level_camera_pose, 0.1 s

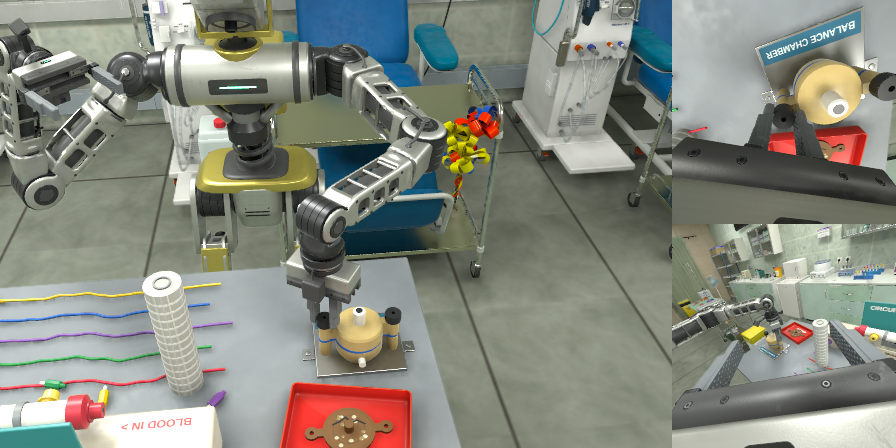R -422 468 956, 77 13 -63, -63 -1 -78, 110. L -32 774 748, 0 100 0, 90 0 -43, 26. Camera 867, -1 61 79, 100 2 0
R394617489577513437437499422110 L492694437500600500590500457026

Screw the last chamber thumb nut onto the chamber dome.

R394617489577513437437499423110 L492694437500600500593500463039
